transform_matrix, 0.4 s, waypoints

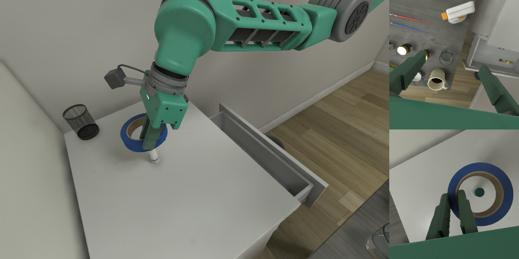R 687 -398 442, 46 -17 -87, -34 -94 0, 16. L 503 24 498, 5 -7 -100, -19 -98 6, 104. Camera 768 -117 747, -42 -56 -71, -73 67 -10
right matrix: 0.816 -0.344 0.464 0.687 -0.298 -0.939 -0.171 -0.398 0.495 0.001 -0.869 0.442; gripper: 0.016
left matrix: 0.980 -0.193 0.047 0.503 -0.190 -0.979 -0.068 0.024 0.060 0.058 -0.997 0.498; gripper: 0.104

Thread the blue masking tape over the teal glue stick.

right matrix: 0.816 -0.344 0.464 0.686 -0.298 -0.939 -0.172 -0.400 0.495 0.002 -0.869 0.422; gripper: 0.010
left matrix: 0.980 -0.192 0.047 0.503 -0.188 -0.980 -0.069 0.024 0.059 0.058 -0.997 0.498
